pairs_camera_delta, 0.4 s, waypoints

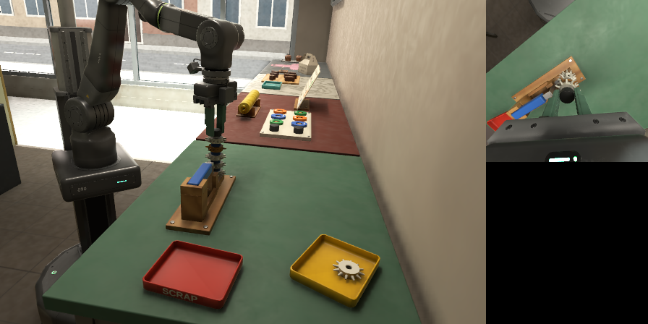R -71 -83 888, -5 92 38, 62 -27 73, 28. Base. Camera 1277, 4 -92 -38

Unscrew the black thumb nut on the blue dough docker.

position x=+0 y=-1 z=-1 grip=+15
